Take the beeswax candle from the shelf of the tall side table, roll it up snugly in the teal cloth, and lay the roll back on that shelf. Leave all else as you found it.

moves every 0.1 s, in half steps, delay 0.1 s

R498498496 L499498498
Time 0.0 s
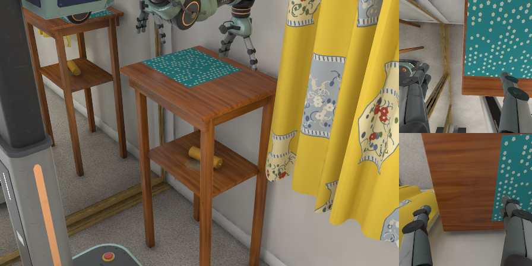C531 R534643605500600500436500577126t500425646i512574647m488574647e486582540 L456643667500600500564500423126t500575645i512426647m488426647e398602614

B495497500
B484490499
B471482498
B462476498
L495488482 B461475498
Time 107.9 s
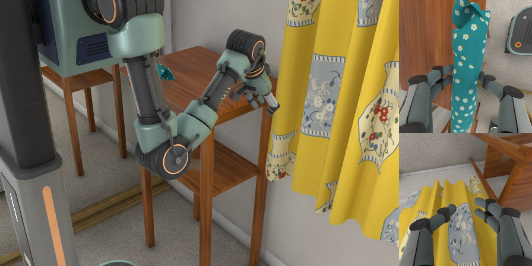C531 R546645523530587539440485578033t500474645i512525646m488524646e482637452 L454651610540591511429538440042t500529645i512471647m488470646e360624582

L463560437507502490500
L470568447508500488500
L477562457507500490500
L482552467505500494500
L490528482
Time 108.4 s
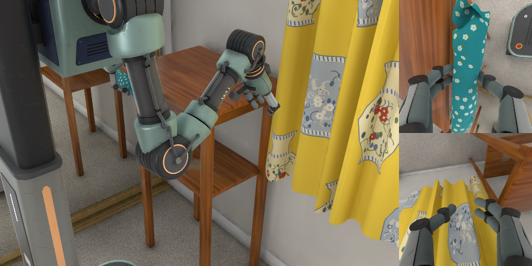C531 R546645523530587539440485578033t500474645i512525646m488524646e482637452 L446665595547587516432547444041t500529645i512471647m488470646e345621557

L497508494501500499500
hold
hold
hold
hold
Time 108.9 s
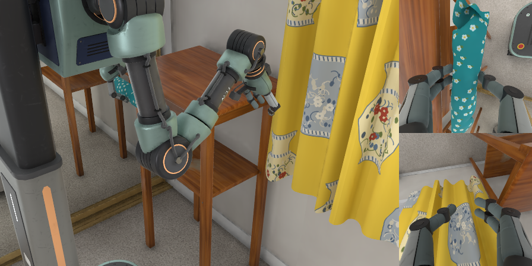C531 R546645524530587539440485578033t500474645i512525646m488524646e482637452 L445669593548586517433549444041t500529645i512471647m488470646e345621550

R499504499e500506500 L499504499e499506499
R499514499e500516500 L499514499e500516497
R499526499e500528500 L499526499e499528499
R499536499e500538500 L499534499e499538499
R499544499e499544499 L499544499e500542497
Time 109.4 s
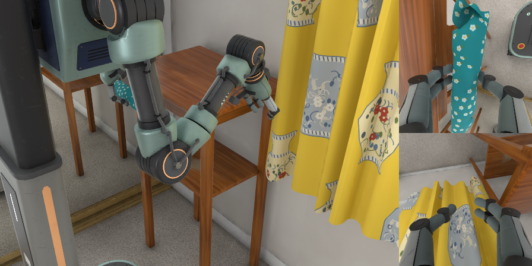C531 R546649523530587539440485578033t500474645i512525646m488524646e482640452 L445673593548586517433549444041t500529645i512471647m488470646e345624550

R499554499e494544497 L499552499e503546491
R500548497e496544499 L499548499e503544494
R500544497e500544500 L499542499e500544497
R500538500e503544500 L499538499e499542501
R500540500e500544500 L499540499e500542500
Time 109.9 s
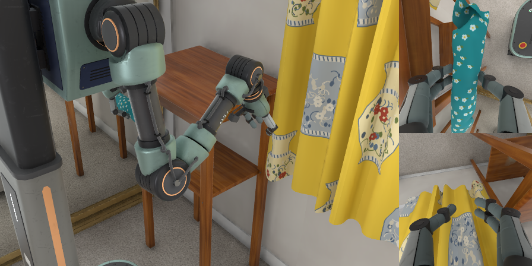C531 R546662523530587539440485579033t500474645i512525646m488524646e481651452 L445686593548586517433549444041t500529645i512471647m488470646e345635549

R499542499e500544500 L499542499e500544497
R499540499e500544500 L499540499e500544500
R499542499e500544500 L499540499e500544500
R499542499e500544500 L499542499e501544499
R499542499e500544500 L499542499e500544500
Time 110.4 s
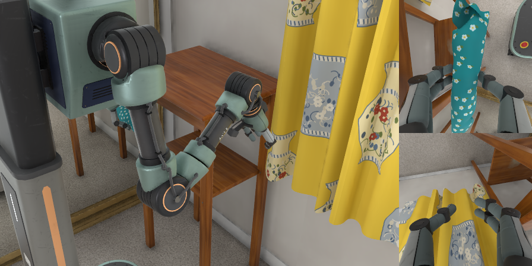C531 R546673523530587539440485578033t500474645i512525646m488524646e481662452 L445697593548586517433548444041t500529645i512471647m488470646e345646549

R499542499e500544500 L499542499e500544500
R500542500e500544500 L499540499e500544500
R499542499e500544500 L499542499e500544500
R499540499e501544501 L500540500e500544500
R499540499e500542500 L500540500e500542500
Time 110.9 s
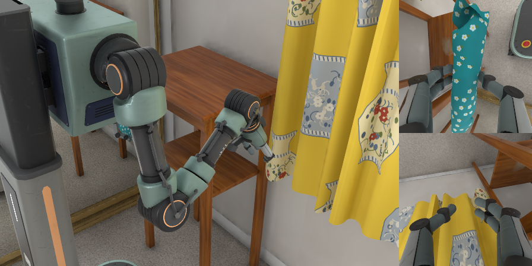C531 R546683523530587539440485578033t500474645i512525646m488524646e481674452 L445707593548586517433548444041t500529645i512471647m488470646e345658548

R500542500e500542500 L499540499e500542500
R499540499e503542500 L499538499e500542500
R499540499e501542499 L499540499e500542500
R500538497e503542500 L499538499e499542501
R499532499e506542503 L499530499e497540506
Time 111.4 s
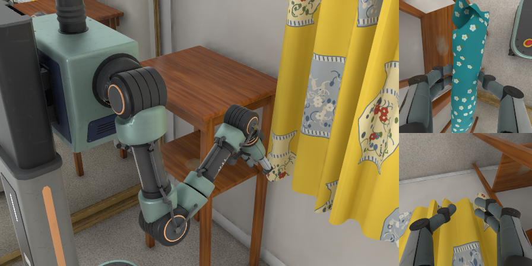C531 R546695523530587539440485578033t500474645i512525646m488524646e481685452 L445719593548586517433548444041t500529645i512471647m488470646e345669549

R499522499e507536504 L499522499e496534507
Re506520503 Le499518504
hold
hold
R499502499
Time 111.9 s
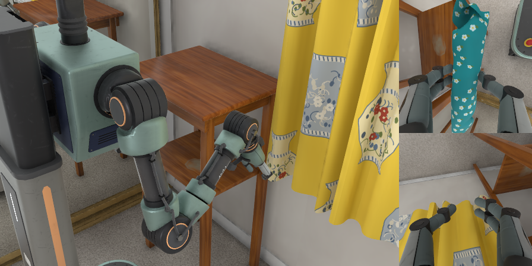C531 R546699523530587539440485578033t500474645i512525646m488524646e483691452 L445723593548586517433548444041t500529645i512471647m488470646e345675550

hold
hold
hold
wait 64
L520516497503500497500
L542534493505500494500
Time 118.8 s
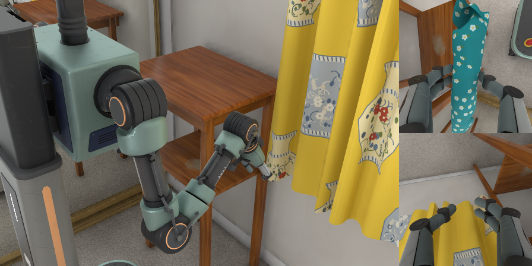C531 R546699523530587539440485578033t500474645i512525646m488524646e482691452 L445723593548586517433548444041t500529645i512471647m488470646e345675550

L566548494508500491500
L578552499510500490500
L581546513507500493500
L577534529
L575526540501500499500
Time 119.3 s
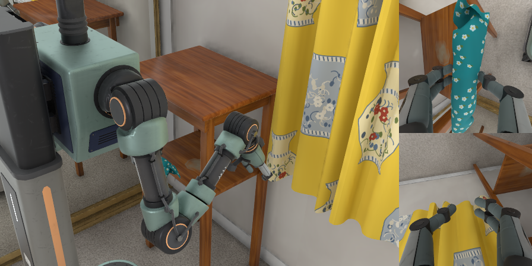C531 R546699523530587539440485578033t500474645i512525646m488524646e482691452 L459734593553582522436556447041t500529645i512471647m488471646e368685531

L572524543500500497500
L565522539500500500500
L556522534497500503500
L546522527495500506500
L536522523492500509500
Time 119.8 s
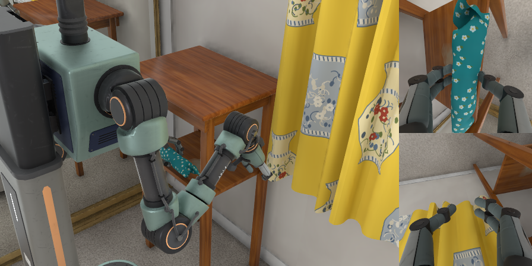C531 R546699523530587539440485578033t500474645i512525646m488524646e482691452 L479742604553582522436556447041t500529645i512471647m488471646e387691540

L528522520492500512500
L525522520492500512500
L523518519492500512500
L522514518490500510500
L519514515489500512500
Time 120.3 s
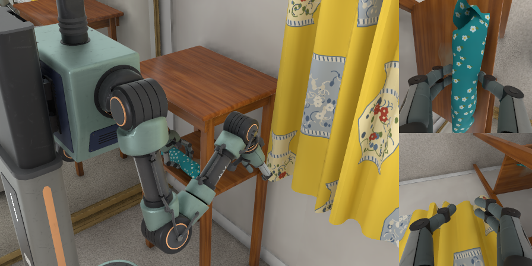C531 R546699523530587539440485578033t500474645i512525646m488524646e482691452 L487748609545588515431545444041t500529645i512471647m488471646e399692551

L519512515490500510500
L516508512493500510500
L510506510495500509500
L507504507495500506500
L504504504495500506500
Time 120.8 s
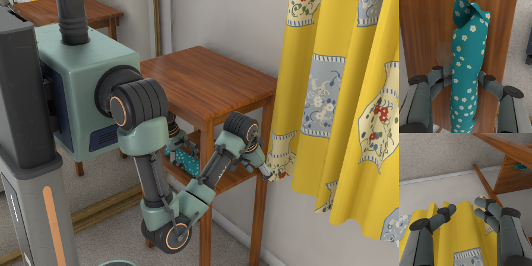C531 R546699523530587539440485578033t500474645i512525646m488524646e482691452 L492752613537593508427534441041t500529645i512471647m488471646e408691559

L503504503
hold
hold
hold
hold
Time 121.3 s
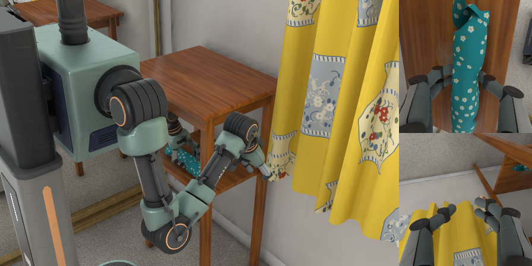C531 R546699523530587539440485578033t500474645i512525646m488524646e482691452 L493752614535594506426531440041t500529645i512471647m488471646e410691561

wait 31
L496502499t500488497i500509498m500509498
Lt500503500i500496500m500497500
L496498499501500499500t500514501i500487500m500487500
L496492496507500493500t500517501i500485500m500486500
L493484493514500483500m500488500
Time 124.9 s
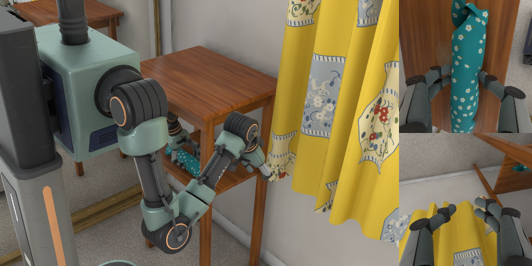C531 R546699523530587539440485578033t500474645i512525646m488524646e482691452 L492752614535593507427532440055t500536646i512464647m488464647e410691561

L487478490519500474500t500506500i500494500m500494500
L484472488520502467500i500499500m500498500
L478472485520504464500
L471474481516506466500
L455476474508508474500
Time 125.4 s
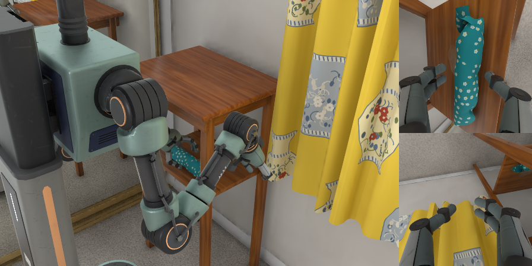C531 R546699523530587539440485578033t500474645i512525646m488524646e482691452 L489746611557580520437558449072t500545646i512456647m488456647e396692551

L440478468501508482500
L428480463498508487500
L420480460497508489500
L413480462497506492500
L404478462496506496500
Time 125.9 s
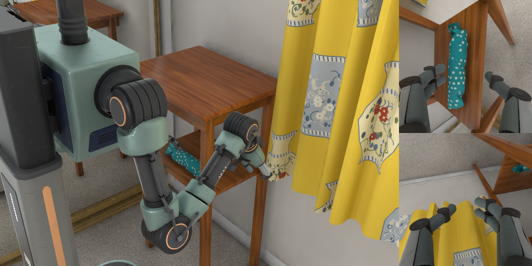C531 R546699523530587539440485578033t500474645i512525646m488524646e482691452 L472740602569570516443567453072t500545646i512456647m488456647e372689545

L401478462497504497500
L401478462497504497500
L417480466497504497500
L438484475497504497500
L464492486
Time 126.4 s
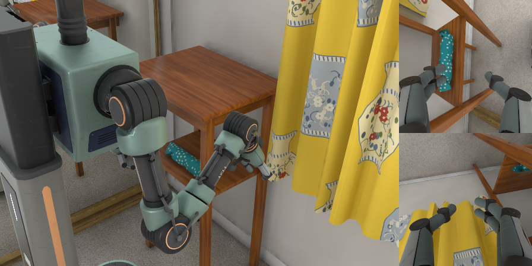C531 R546699523530587539440485578033t500474645i512525646m488524646e482691452 L449735593571569511442567453072t500545646i512456647m488456647e342673550

hold
hold
L500498500
hold
hold
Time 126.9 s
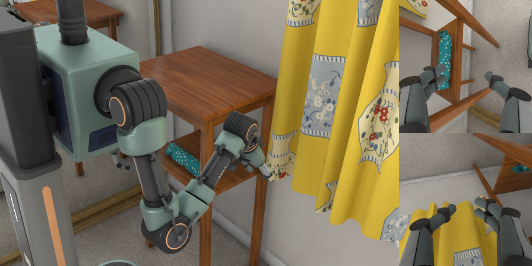C531 R546699523530587539440485578033t500474645i512525646m488524646e482691452 L446734592572569511443567453072t500545646i512456647m488456647e337668552

hold
hold
hold
hold
hold
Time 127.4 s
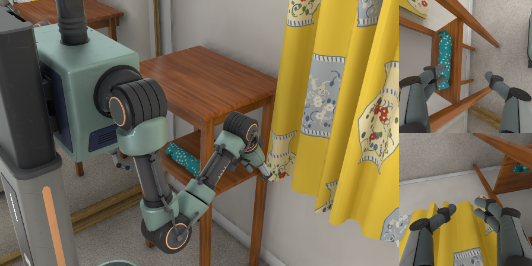C531 R546699523530587539440485578033t500474645i512525646m488524646e482691452 L446734592572569511442567453072t500545646i512456647m488456647e337668552

hold
hold
hold
hold
hold
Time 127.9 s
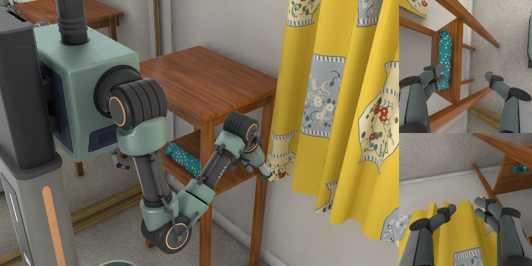C531 R546699523530587539440485578033t500474645i512525646m488524646e482691452 L446734592572569511442567453072t500545646i512456647m488456647e337668552

done
